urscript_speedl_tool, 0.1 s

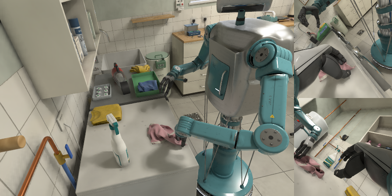R 46 554 916, -39 62 -68, -31 -79 -53, 46, tips 15 16 125, 21 77 126, 4 77 126. L 105 690 649, 0 100 0, 14 0 -99, 30, tips 15 -23 124, 21 -68 125, 4 -68 125. Base. Camera 1555, -6 53 84, 99 10 0

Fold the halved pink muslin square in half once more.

speedl(in_tool([0.000, 0.000, 0.000, 0.00, 0.00, 0.00]), a=5) # right
rq_move(134) # right
set_thumb([0.000, 0.000, 0.000]) # right
set_index([0.000, 0.000, 0.000]) # right
set_middle([0.000, 0.000, 0.000]) # right
speedl(in_tool([0.000, 0.000, 0.000, 0.00, 0.00, 0.00]), a=5) # left
rq_move(195) # left
set_thumb([0.001, -0.015, 0.000]) # left
set_index([0.000, 0.015, 0.000]) # left
set_middle([0.000, 0.016, 0.000]) # left
set_base([0.000, 0.000, 0.00])
